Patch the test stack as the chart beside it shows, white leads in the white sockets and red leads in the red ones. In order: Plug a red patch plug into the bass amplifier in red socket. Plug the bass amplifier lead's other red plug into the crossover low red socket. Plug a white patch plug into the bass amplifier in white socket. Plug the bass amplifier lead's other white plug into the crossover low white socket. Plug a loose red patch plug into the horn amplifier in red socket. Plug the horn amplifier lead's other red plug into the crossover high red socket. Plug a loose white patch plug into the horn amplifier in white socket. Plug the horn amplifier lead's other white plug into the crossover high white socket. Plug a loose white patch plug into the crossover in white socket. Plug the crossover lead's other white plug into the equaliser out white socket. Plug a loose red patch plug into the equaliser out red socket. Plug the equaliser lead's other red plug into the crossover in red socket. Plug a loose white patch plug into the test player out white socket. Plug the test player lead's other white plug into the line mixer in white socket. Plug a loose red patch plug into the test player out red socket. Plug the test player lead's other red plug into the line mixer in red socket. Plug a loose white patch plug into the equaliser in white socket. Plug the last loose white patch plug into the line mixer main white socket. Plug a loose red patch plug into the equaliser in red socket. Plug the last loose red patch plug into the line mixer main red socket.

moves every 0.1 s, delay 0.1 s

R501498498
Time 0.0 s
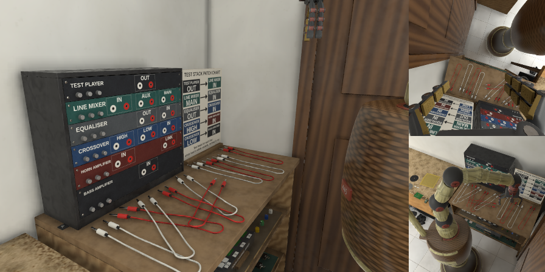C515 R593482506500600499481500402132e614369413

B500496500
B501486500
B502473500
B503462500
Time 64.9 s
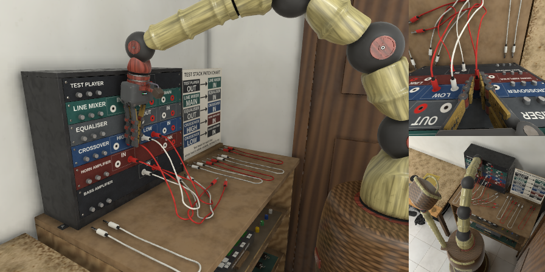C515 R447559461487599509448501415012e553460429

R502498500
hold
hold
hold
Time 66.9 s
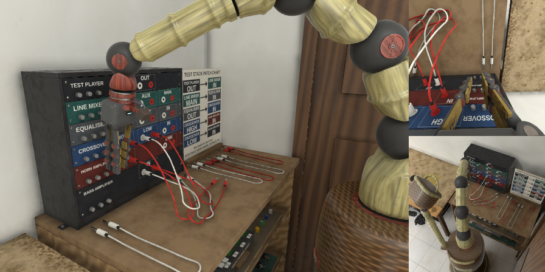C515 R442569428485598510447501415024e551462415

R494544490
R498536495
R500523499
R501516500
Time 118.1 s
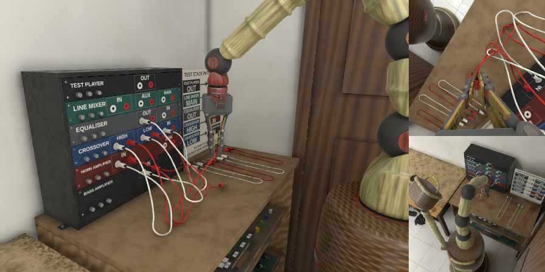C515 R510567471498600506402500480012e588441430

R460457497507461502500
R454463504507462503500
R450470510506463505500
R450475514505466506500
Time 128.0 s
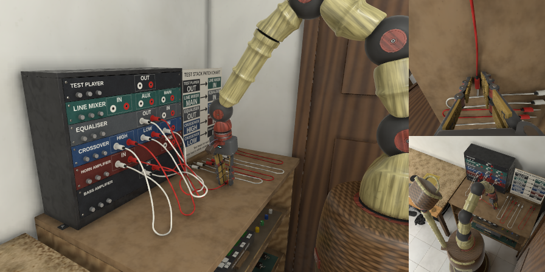C515 R523608494511598516419500558025e570459447

hold
hold
hold
hold
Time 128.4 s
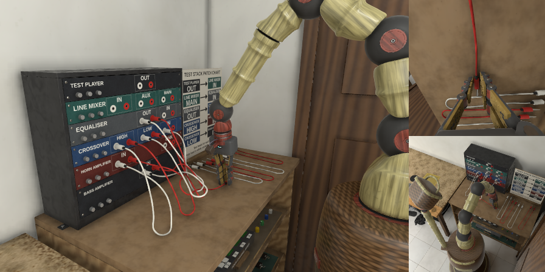C515 R523608494510598516419499558014e570459447

hold
hold
hold
hold
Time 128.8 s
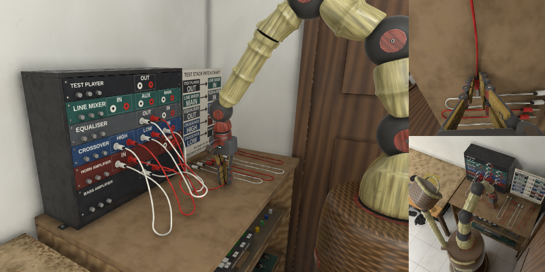C515 R523608494510598516419499558012e570459447

R503494499
R504484501499498499500
R504469505500489500500
R504456507500477500500
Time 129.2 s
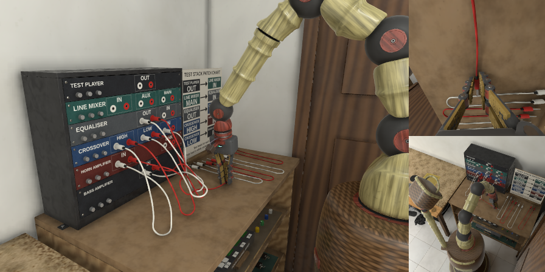C515 R523606494511598516418500557012e572457446

R503450507500467500500
R501447506500463499500
R497449505500462499500
R493449505500462499500
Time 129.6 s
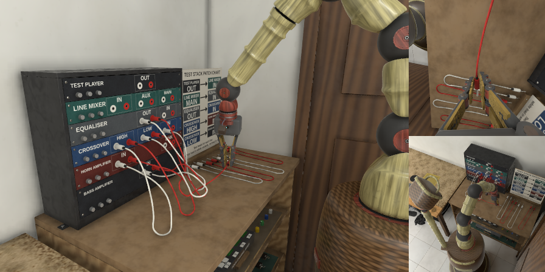C515 R524588497504598519402500521012e583448440

R488451504500462499500
R483452502500462499500
R474457500500462500500
R465465498500461500500
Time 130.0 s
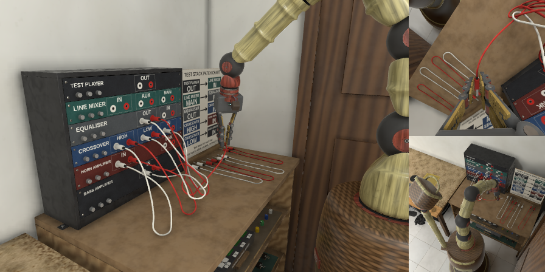C515 R520569499495598518405500469012e593441435

R458477498500462500500
R453487500500462500500
R455494504500470500500
R462498507500482500500
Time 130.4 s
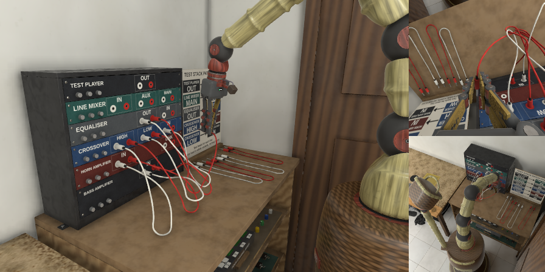C515 R503558498487598513433501425012e588442436

R472500508500492501500
R480500507
R489499505
R496499502
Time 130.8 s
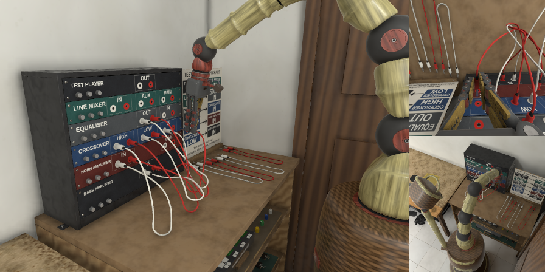C515 R489559502485598510447500415012e579447442

hold
hold
hold
hold
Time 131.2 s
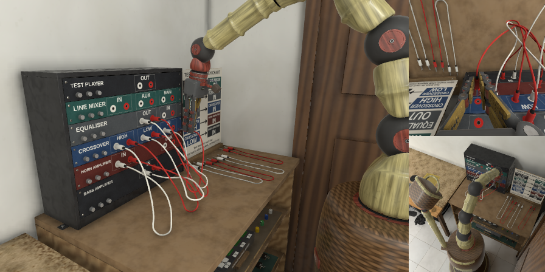C515 R489559502484598510447500415012e579447442

R495497502501500500500
R490497505
R488497506
R491499505
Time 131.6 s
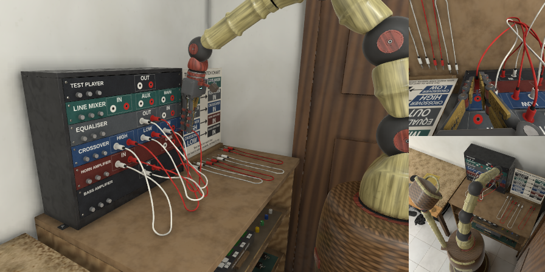C515 R486558504485598511447501415012e577447443

R492498505
R493497504
R495497502
hold
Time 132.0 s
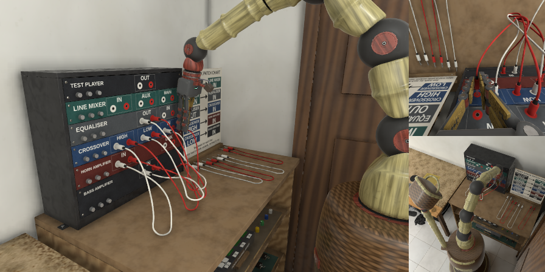C515 R483558506484598510447501415012e574450445

R501498499
hold
hold
hold
R495498503
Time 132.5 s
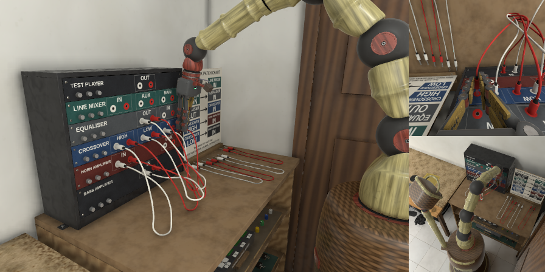C515 R482558506484598511447501415012e574450445

R489497507
R486497509
R484497510
R484496510
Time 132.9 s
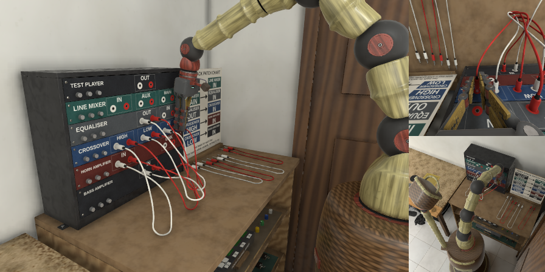C515 R480558508486599510447501415012e571452447

R483495510
R486495509
R491495506
R494496503
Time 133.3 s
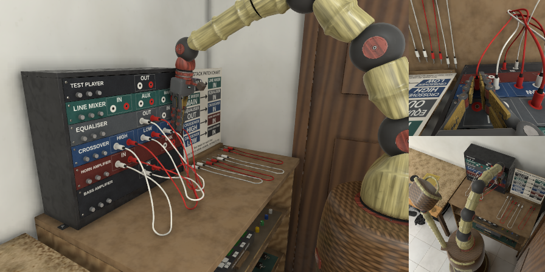C515 R477558509487599509447501415012e567455449

R497497501
R498498501
hold
hold
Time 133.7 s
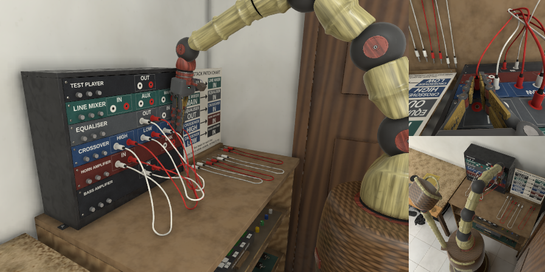C515 R477559509486599510447501415012e568454448

R499497500
R501498499501500502512
hold
R501498498
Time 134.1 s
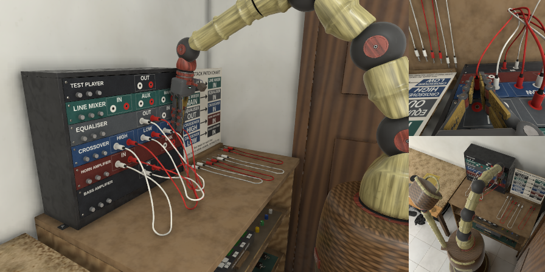C515 R477559509486598510447501415012e569453448

R501498498501500501500
hold
hold
R502496499
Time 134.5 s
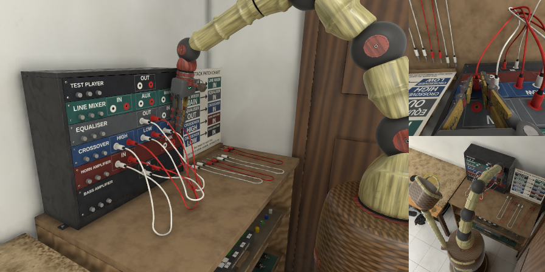C515 R477559509485598511447501415024e570453447

R506490497
R512483495
R524478498
R535483507
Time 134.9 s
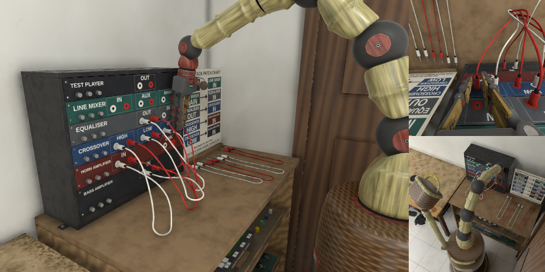C515 R479556508485598511447501415024e572451446

R533502524
R525526538499501500500
R515545543
R510552540
